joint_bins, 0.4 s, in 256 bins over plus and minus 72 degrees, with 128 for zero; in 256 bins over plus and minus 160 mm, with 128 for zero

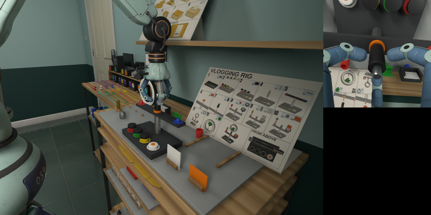R joints -9 20 104 -1 47 -75, 462 79 982, 1 1 -100, 9 100 1, 34, tips 0 -25 132, 22 12 133, -21 12 132. Torso joints 279. Base. Camera 281 -512 1195, 30 89 -35, 95 -32 1

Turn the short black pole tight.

128 128 128 128 129 76 33 128 132 128 123 125 127 132 125 128 128 128 128 128
